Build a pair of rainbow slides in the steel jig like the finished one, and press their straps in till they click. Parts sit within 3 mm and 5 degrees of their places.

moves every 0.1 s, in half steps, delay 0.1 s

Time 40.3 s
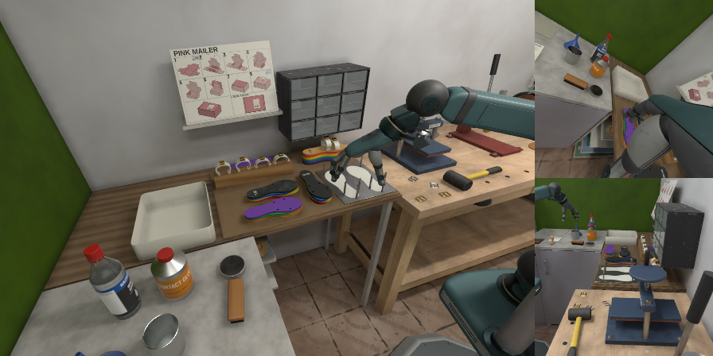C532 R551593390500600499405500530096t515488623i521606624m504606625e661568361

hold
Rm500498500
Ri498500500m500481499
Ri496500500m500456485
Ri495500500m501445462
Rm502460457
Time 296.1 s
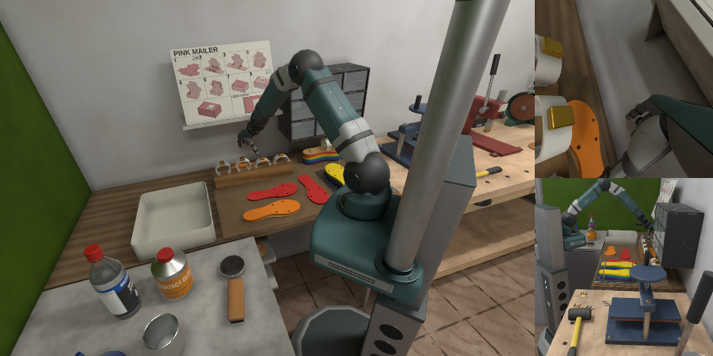C532 R462638534510596526422491562070t515489623i515604624m506543574e520537447

R465522506506492501500
hold
hold
hold
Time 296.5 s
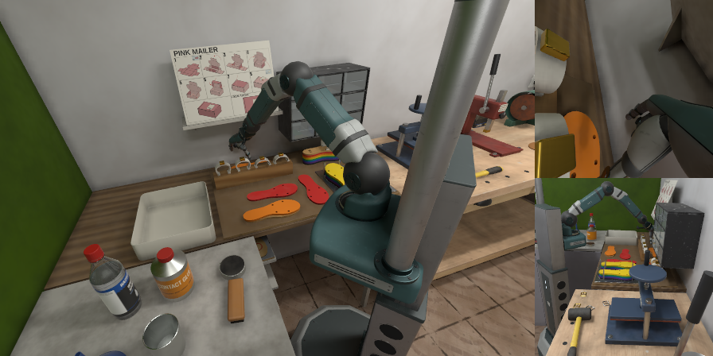C532 R456642536509595530419489558070t515489623i515604624m506543574e518540449

hold
hold
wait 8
R500522502496500498500
R498546502490502497500
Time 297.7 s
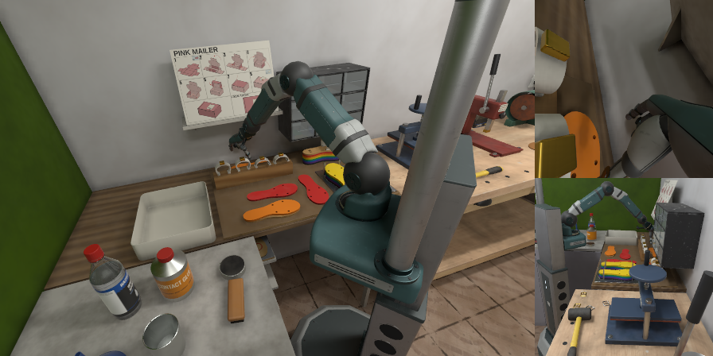C532 R456643536509595529419490558070t515489623i515604624m506543574e517541449

R498570504483506494500
R498578502481506494500
R500566502488504497500
R500546500496502500500
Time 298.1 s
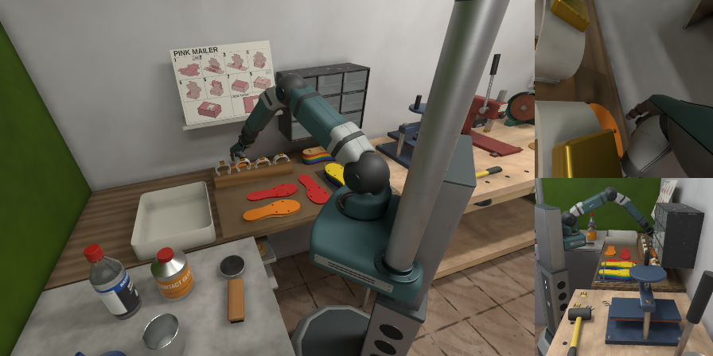C532 R456658536514597518421500562070t515489623i515604624m506543574e514552455

R500528500
R500516498
R500506500
hold
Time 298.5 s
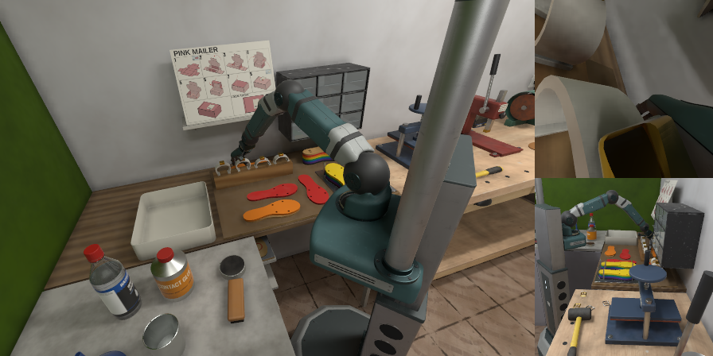C532 R456662536514597518422500562070t515489623i515604624m506543574e513554456

Rt500505502i500492502
Rt500508502i500491502
Rt500511503i500489503m500500497
Rt500511502
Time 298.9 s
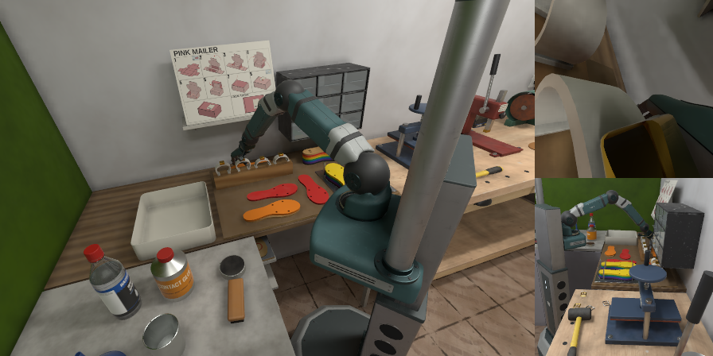C532 R456662536514597518422500562065t515491624i515600625m506543574e513554456

Rm500500497
R498500500m500500497
R498498500m500500497
Rt500510502i500491502m500500497
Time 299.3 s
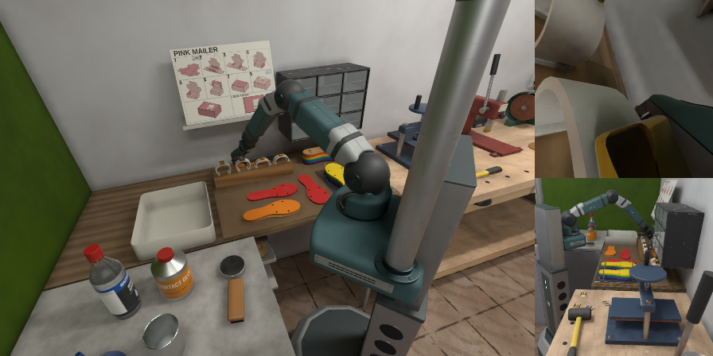C532 R456661536514597518422500562062t515494624i515598626m506543569e513554456

Rt500510502i500490502m500500497
Rt500511502i500489502m500500497
hold
R500498500t501511502i501490501m500501497
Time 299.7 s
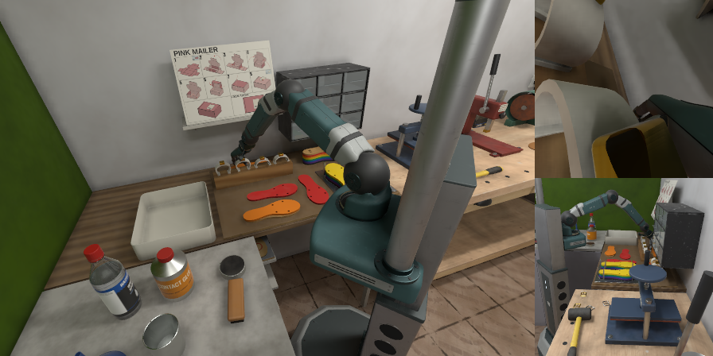C532 R456661536514597518422500562060t514495625i515597626m506543566e513554456

R500482500
R500462500
R502438498
R507424495
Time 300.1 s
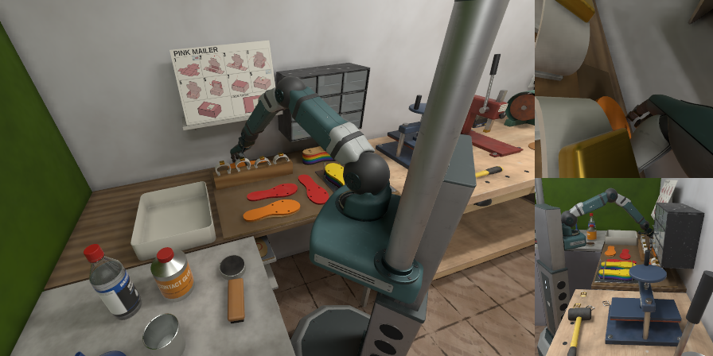C532 R456654536514597518421500562059t515496625i515595626m506544564e515549454

R520416486502500500500
R535416476504500500500
R552416466504502500500
R563420461504504500500
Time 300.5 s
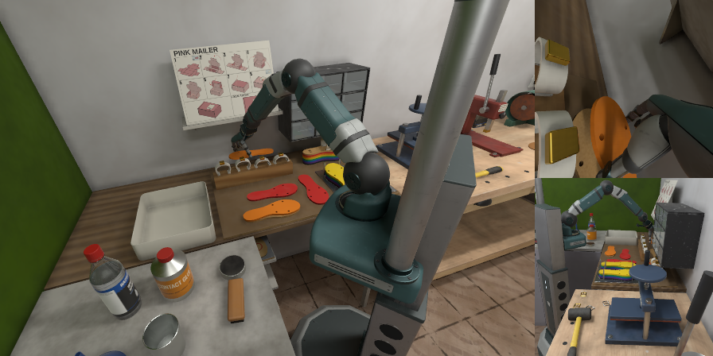C532 R463636531513597521422497562057t515497625i515595626m506544564e522534445

R571428460500508502500
R577438462498512502500
R582448465496516504500
R590456466493520505500
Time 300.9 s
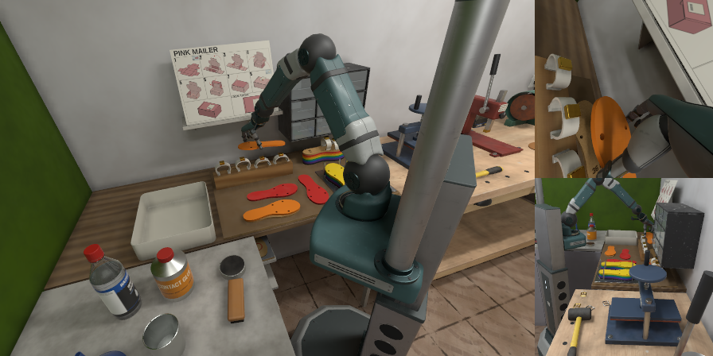C532 R478622523512597520427495568057t515498625i515595626m506544564e533520434

R606464468493526507500
R620470469491532509500
R632478472491538509500
R638486475491542511500
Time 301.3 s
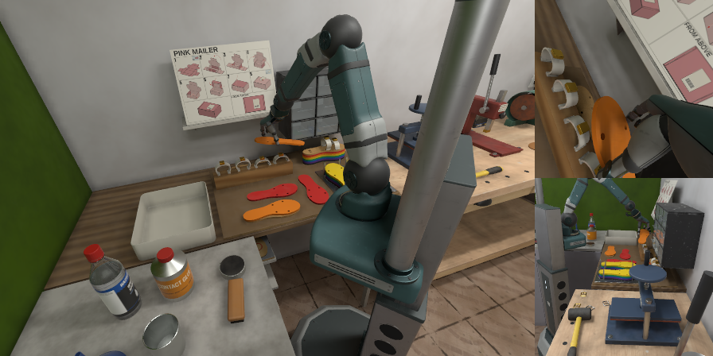C532 R502616515509599512445495583056t515498626i515594626m506544564e545512422

R639494479493544511500
R640498485493546511500
R644502490495548511500
R646506490494550513500
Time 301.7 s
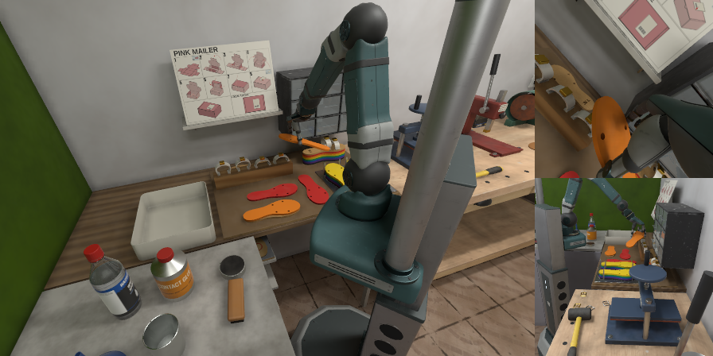C532 R530615511503600506475495597056t515498626i515594626m506544564e553508414

R646508490496552514500
R646508492497552512500
R648510494499552512500
R650512495499552512500
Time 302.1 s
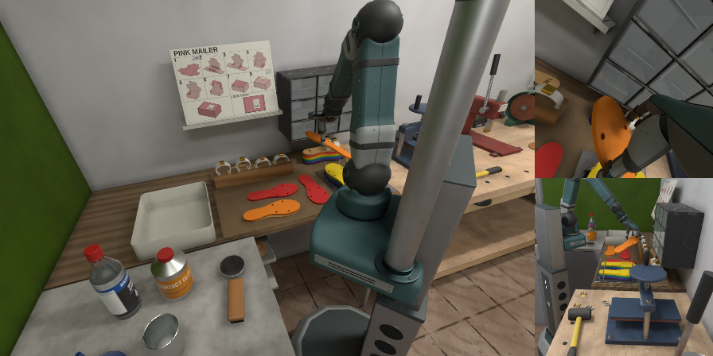C532 R558617509494600504513497599055t515499626i515594626m506544564e558508411

R650514495501552512500
R646516494501552512500
R635516495503546510500
R623514496503542508500
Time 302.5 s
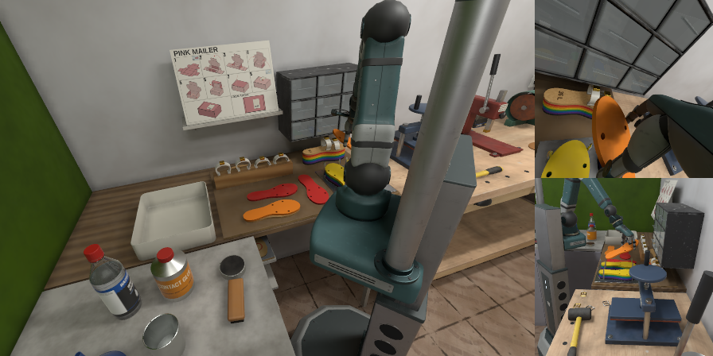C532 R586620508487599508548499588055t515499626i515594626m506544564e564509414

R601512495503534506500
R579510495502526504500
R547506495502514502500
R521502496
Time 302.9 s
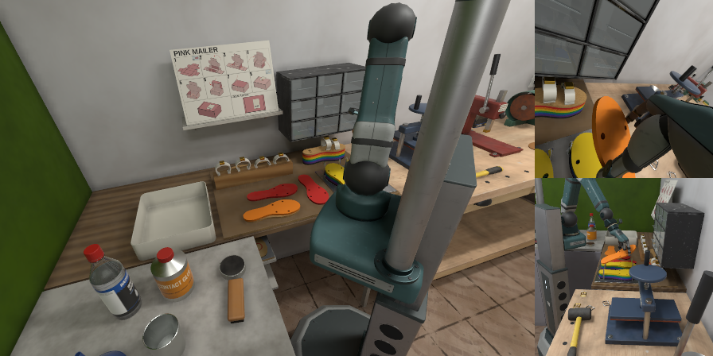C532 R601622507484598513563500578055t515499626i515593626m506544564e568510418

hold
hold
hold
hold
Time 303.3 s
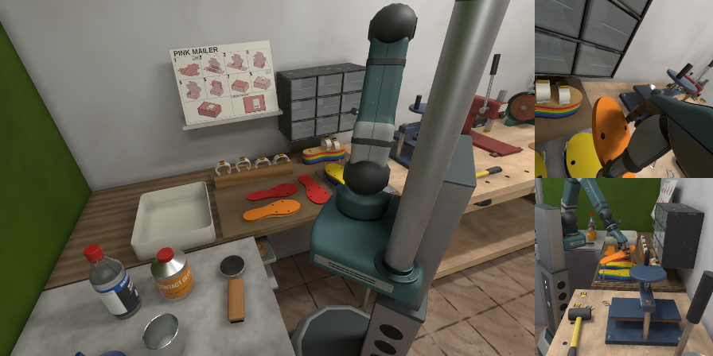C532 R602621507484598513563500577055t515499626i515593626m506544564e568510417

R500508502
R500518502498498498500i500493501m500501499
R502526502498496498500
R502530502498496498500
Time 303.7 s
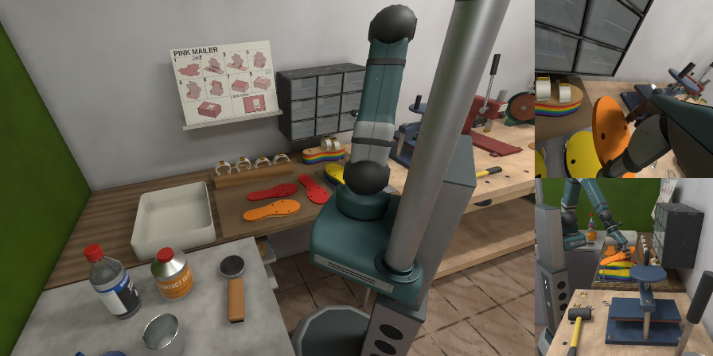C532 R602625508485598512562500578055t515499626i515593626m506545563e570511420

R500536500
R498540500
R500542500
R500544500
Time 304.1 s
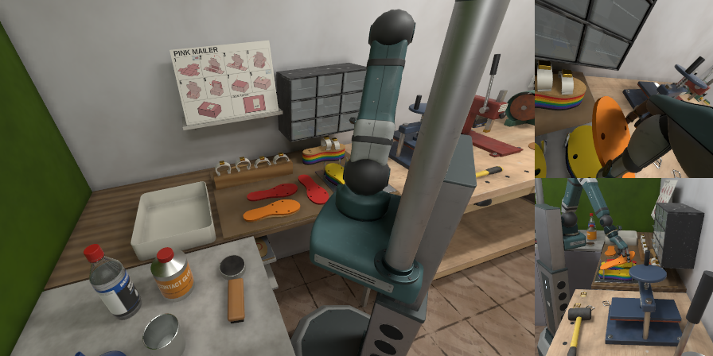C532 R602633508485598511561500579055t515499626i515593627m506545563e572514426

R495552506502502502500
R491560509504506504500
R491566509504506504500
R493566505
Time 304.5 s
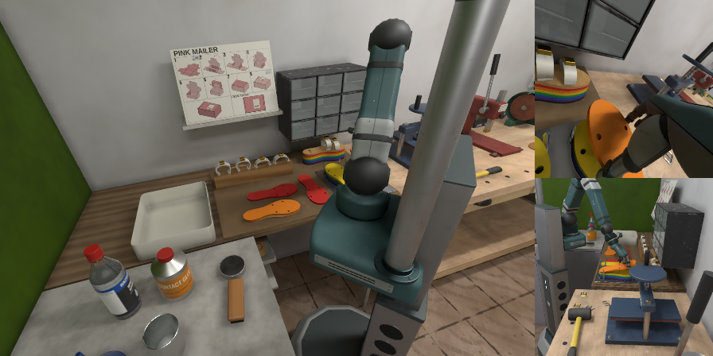C532 R601645509483598514564500577055t516499626i515593627m506545563e576520436

R496548502502502500500
R498526500
R500510500500500500500
hold
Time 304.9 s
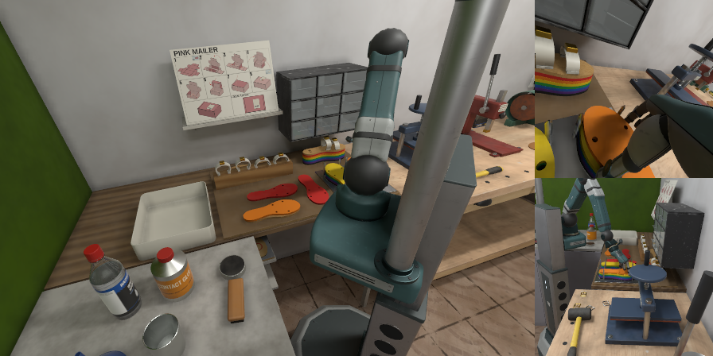C532 R601652509483597515564500577055t516499626i515592627m506545563e578523441

hold
Rt499503500i500497500
R498502500t499500500i500501500
Rt500498500
Rt500497499i500503500
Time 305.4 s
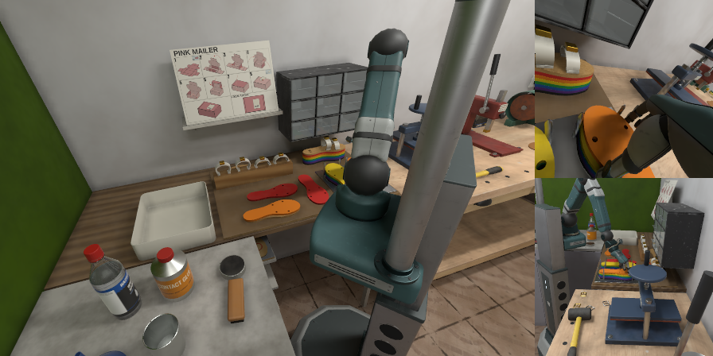C532 R600652510483597514564500577057t516497626i515594626m506545563e578523441

Rt500494499i500506499m500499503
Rt499492498i500509498m500499506
Rt499493498i501510497
Ri500507498m500500506
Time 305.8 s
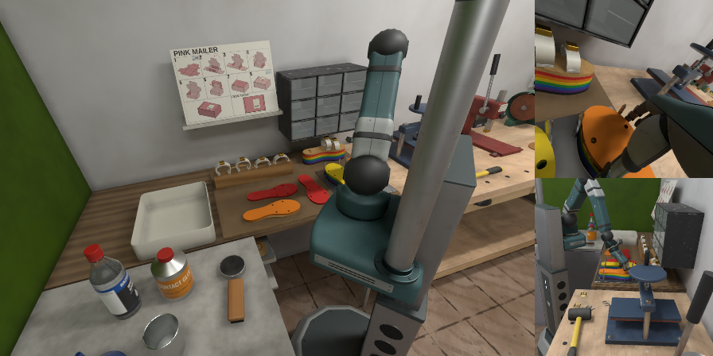C532 R600653510483597514564500577069t516489624i515603625m506544568e578524441

Ri500503499m500500505
Rm500499505
hold
R500490500t500516502i500488502
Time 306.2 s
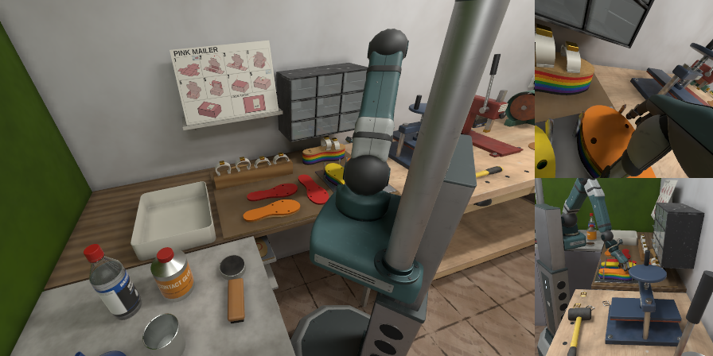C532 R600653510483597514564500577072t515488623i515606624m506543574e578524441

R500474500t500510502i500489502
R494462499502500500500t500508501i500491502m500500499
R484458498504500502500t500502500i500496501m500501500
R463462508506498503500t500506501i500492502m500500498
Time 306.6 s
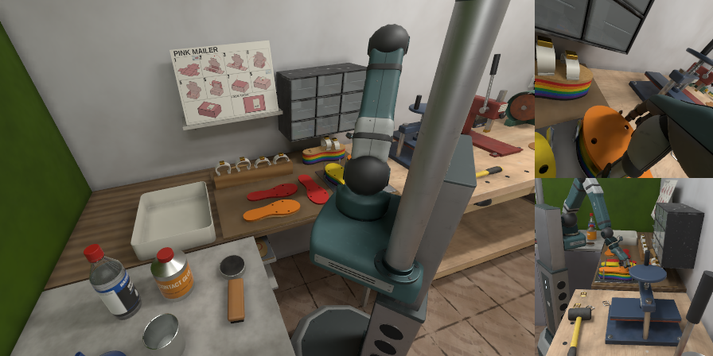C532 R599646510482597516564499577060t515497625i514600625m506543573e575520436

R434468529507494507500t500509501i501487502m500500497
R412480551507490509500t500508501m500500497
R402494568507488509500t500507501i501489501m500500497
R434500549503492506500t500495499i500505499m500500499
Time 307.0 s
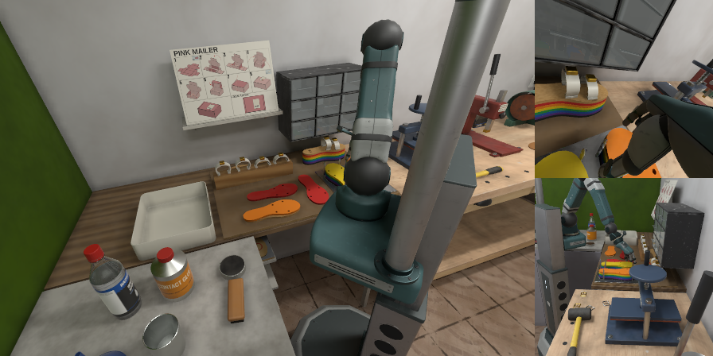C532 R583641519476595519560498580044t515506626i515587627m506544570e569519437

Rt500497499i500503499m500500504
Ri500502499
R500498498t499501499 B500500500
Rt499500500
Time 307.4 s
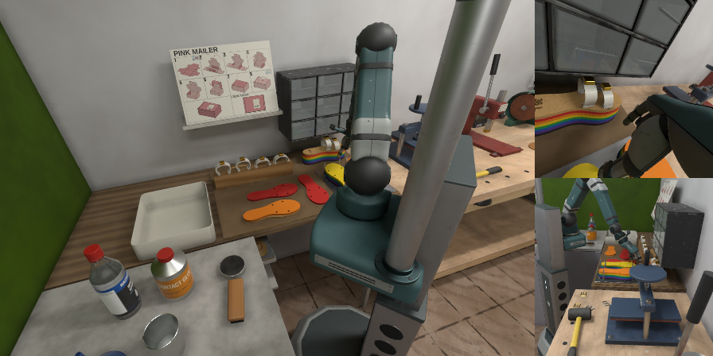C532 R580641521475595519559499581048t515503625i515589626m506544574e568519438

hold
R489502509500498502500t500502500i500498500
R473502521500496502500t500507500i500494500m500500498
R464504530502496504500t501511500i501490500m500500497
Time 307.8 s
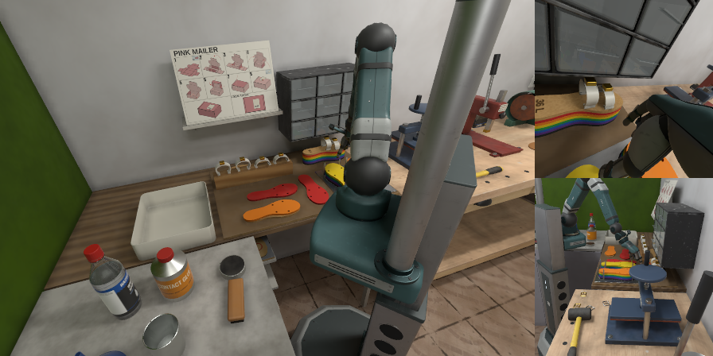C532 R578641523474595519558500582045t515505625i515587626m506544574e567520439

R462504530502496504500t500499500i500502500m500500501
R473502521
R487500509
hold
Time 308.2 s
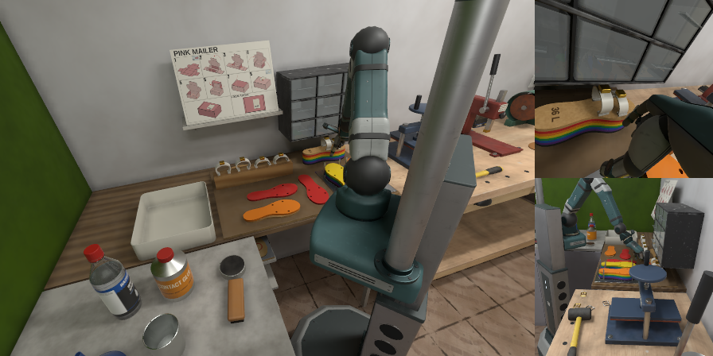C532 R572642528472594519556500583046t515505625i515588626m506544574e566521442

hold
hold
B496500501
B488500505
B476500507
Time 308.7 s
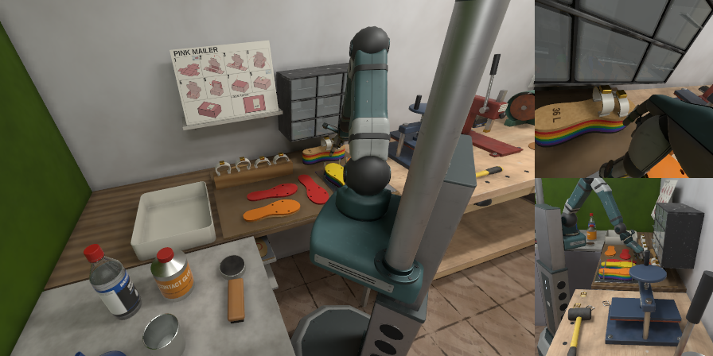C532 R572642527471594519555500583046t515505625i515589626m506544574e566521440

B465500506
B455500506
B446500510
B440500514
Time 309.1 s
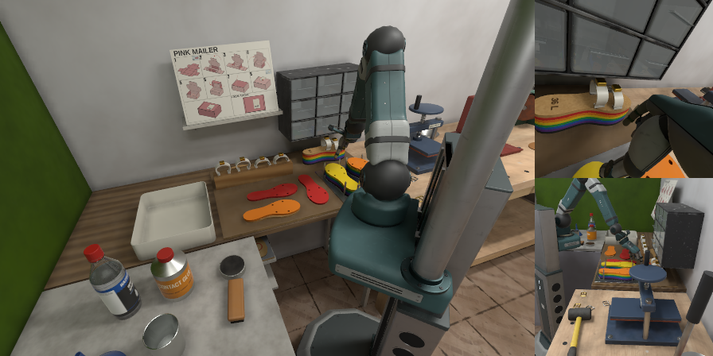C532 R579642519471594517551500586046t515505625i515589626m506544574e580521431

B436500517
B434500519
R500500502500500500500 B433501520
R500500500 B434501521
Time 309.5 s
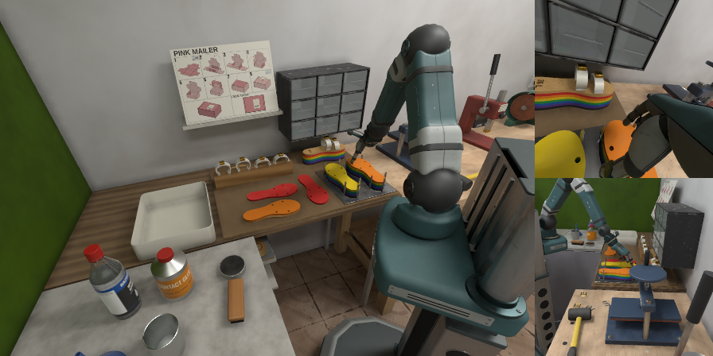C532 R595642506470594516546500589046t515505625i515589626m506544574e601521418

R498500500 B438501522
B444500522
B452501519
R499500502 B460501516
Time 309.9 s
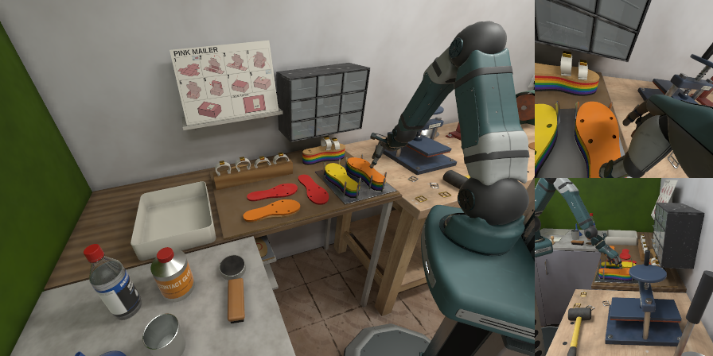C532 R610641494468594514540500591046t515505625i515589626m506544574e620521407

B471501513
B482501510
B494501506
B503501509
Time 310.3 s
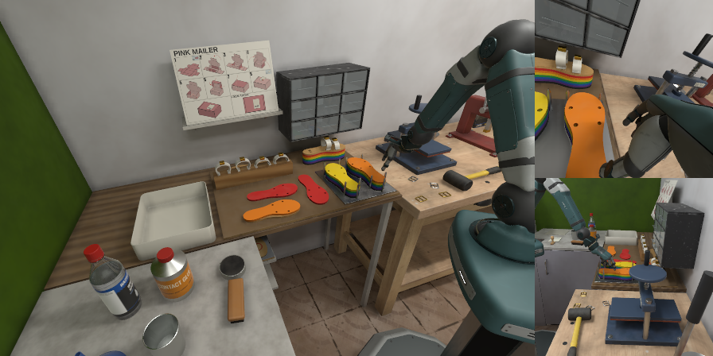C532 R617641489468594513538500592046t515505625i515589626m506544574e627521404

B511501520
R496500499 B517502532
B523502544
B528502553
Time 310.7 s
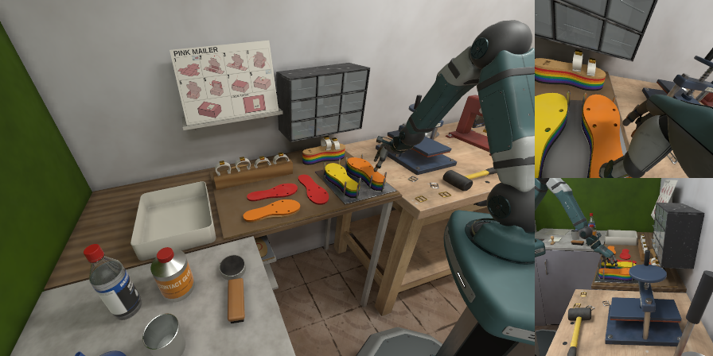C532 R600641488467594510531500595046t515505625i515589626m506544574e616521404

R497500501 B533503561
B536503568
B538503571
B539503573
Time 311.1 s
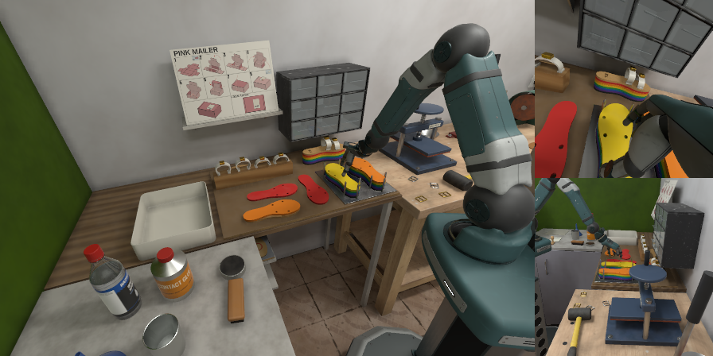C532 R560641481466594504512500599046t515505625i515589626m506544574e590521401

B539503575
B538503572
B535503567
B530503559
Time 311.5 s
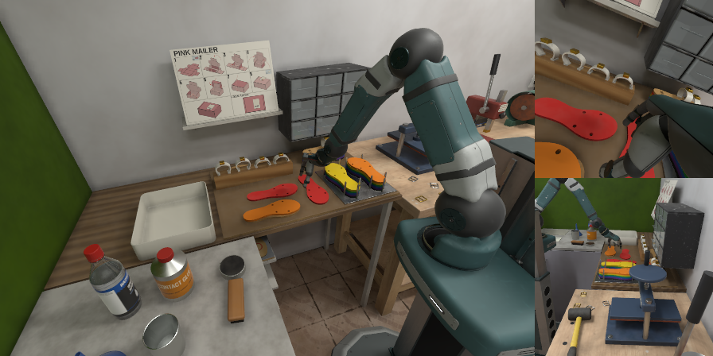C532 R517641464466594496489500599046t515505625i515589626m506544574e565521392

B525502549
R503500500 B520502536
B514501525
B507501513
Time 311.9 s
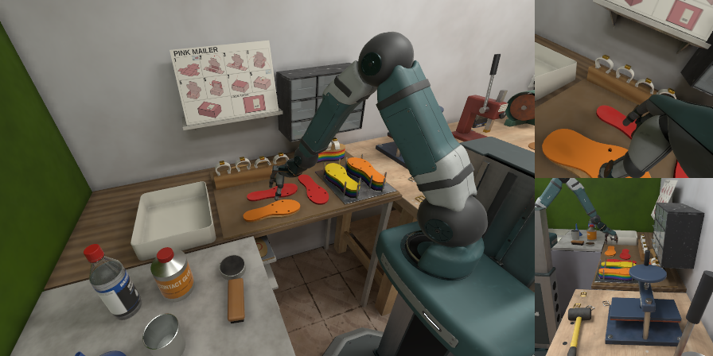C532 R492642448467594491476500597046t515505625i515589626m506544574e551521385

R503498500
R504498502
hold
hold
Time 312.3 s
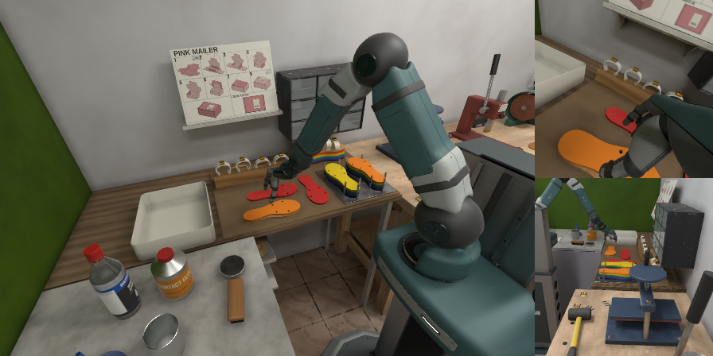C532 R491641447467594491475500597046t515505625i515589626m506544574e551521385

R496522501 B500500500
R495546503500502503500
R491570504
R488578504500502503500
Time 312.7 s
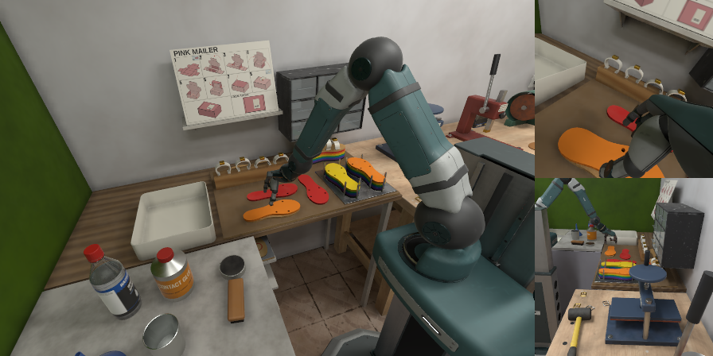C532 R490648447466594491476500597046t515505625i515589626m506544574e547527390

R492568503
R498550501
R502530499
R500516500
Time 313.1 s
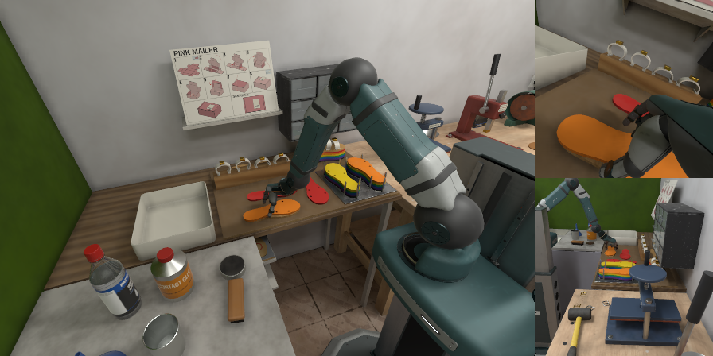C532 R488661448465593491476500597046t515505625i515589626m506544574e541534395

R500506500
hold
Rt500499500i500495500
Ri500489500
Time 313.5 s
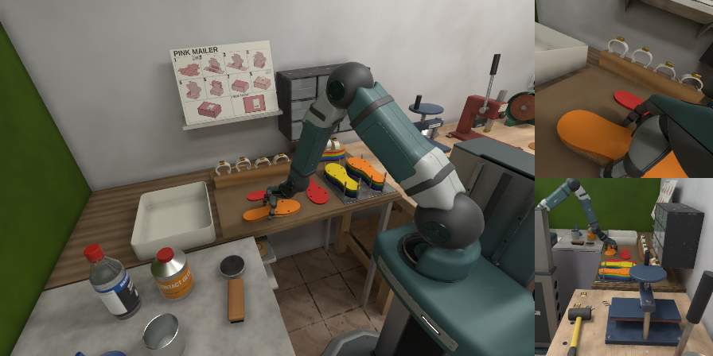C532 R488662447465593491476500597047t515504625i515589626m506544574e541535396

Rt500501500i500501500
Rt500505500i500501500m500500498
Rt500510500i500497500m500500497
Rt500510500i501493500m500500497
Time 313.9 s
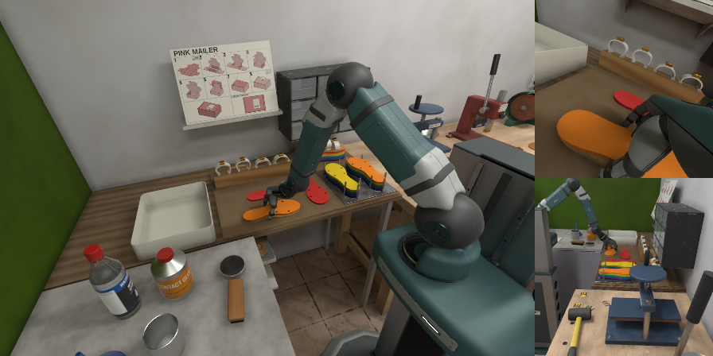C532 R488662448465593491476500597044t516505625i515585626m506544573e541535396

Rt500511499i501491499m500500497
Rt500511499i501490499m500500497
Rt500511499i500490499m500500497
R500498500i500489499m500500497
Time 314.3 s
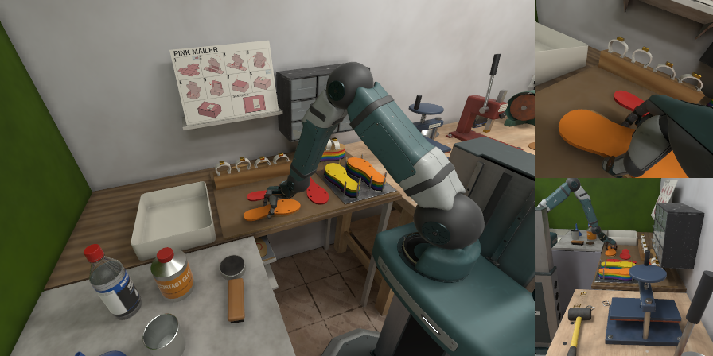C532 R488662448465593491476500597033t515513624i516579625m506544569e541535396

R500494500t500511499m500500497
Rt501511499m500500497
Rm500500497
hold
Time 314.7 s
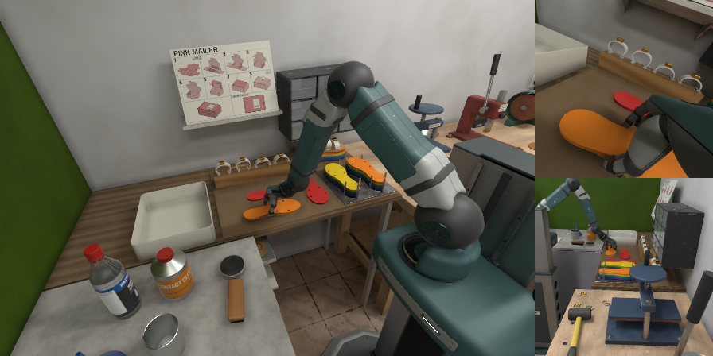C532 R488661448465593491476500597031t515514624i515577625m506544566e541534395

Rm500501498
R500496500
R500482500
R500464500
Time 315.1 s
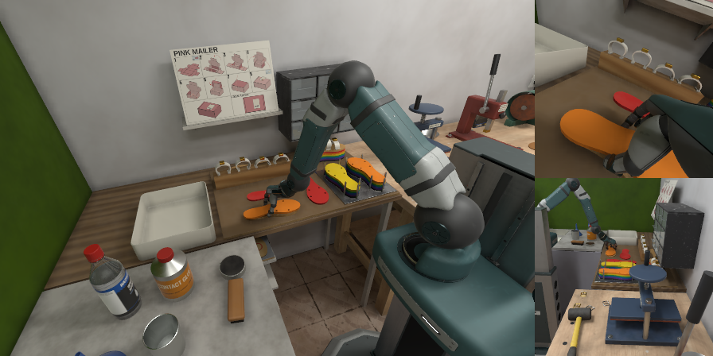C532 R488660448465593491476500597030t516516624i515577625m506545563e542533395

R500448500
R493440497502498499500t500511498i501488498m500500499
R463438492508482494500
R428440487515466487500
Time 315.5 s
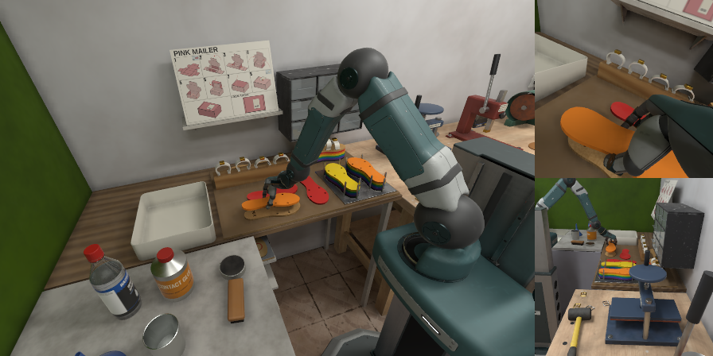C532 R485648447467594492471498596029t516516624i515576625m506545563e546526389

R401444481519454482500
R386448477524446478500
R380454474527444479500
R378458473529444482500
